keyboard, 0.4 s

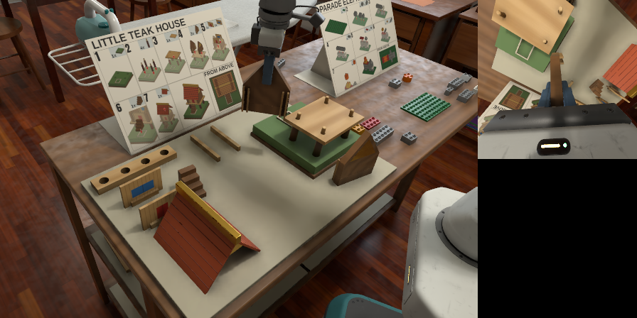R 87 413 770, -1 100 0, -19 -1 -98, 18. Base. Camera 651, 3 66 75, 100 -5 0

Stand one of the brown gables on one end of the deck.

> d93 r15 w27 e17 x18
